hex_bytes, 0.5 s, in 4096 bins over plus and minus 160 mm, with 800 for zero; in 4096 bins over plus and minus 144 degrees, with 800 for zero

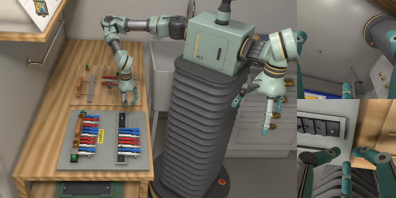R -42 938 1304, 11 99 -4, 35 0 94, 24, tips 0 -21 146, 17 10 147, -17 10 146. L 390 558 756, 0 100 0, -81 0 59, 142, tips 0 82 147, 71 -41 147, -71 -41 147. Base. Camera 1818, 4 57 82, 100 -7 0

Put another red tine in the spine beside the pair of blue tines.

AA1D1881380982A8D8D358008008008008008008008008007FC8067FD800800800000800800800800800800800800800800800800
